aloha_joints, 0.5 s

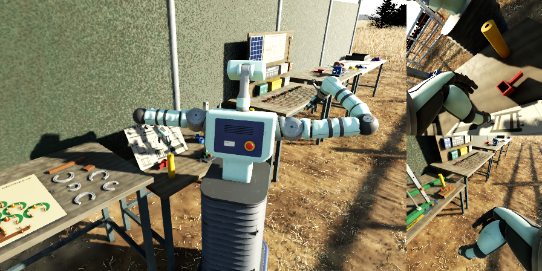R joints -25 95 67 123 139 -93 102, 370 -324 427, -3 62 -78, 88 -36 -32, 30, tips 13 10 105, 13 69 106, 5 36 62. L joints -42 86 30 94 148 -92 -86, 263 549 146, 7 16 -99, 7 98 16, 53, tips 13 -7 105, 20 -72 106, 5 -72 105. Torso joints 202. Base. Camera -1116 -161 883, 87 27 -41, 29 -96 -2
[-0.730, 1.509, 0.531, 1.639, 2.588, -1.604, -1.505, 0.66, 0.013, -0.007, 0.105, 0.020, -0.072, 0.106, 0.005, -0.072, 0.105, -0.444, 1.655, 1.173, 2.140, 2.424, -1.618, 1.772, 0.37, 0.013, 0.010, 0.105, 0.013, 0.069, 0.106, 0.005, 0.036, 0.062, 0.202, 0.000, 0.000, 0.000]

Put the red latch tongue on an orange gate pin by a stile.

[-0.683, 1.115, 0.582, 1.634, 2.534, -1.620, -1.890, 0.66, 0.013, -0.007, 0.105, 0.020, -0.072, 0.106, 0.005, -0.072, 0.105, -0.447, 1.657, 1.158, 2.141, 2.412, -1.603, 1.763, 0.37, 0.013, 0.010, 0.105, 0.013, 0.069, 0.106, 0.005, 0.036, 0.062, 0.204, 0.000, 0.000, 0.000]
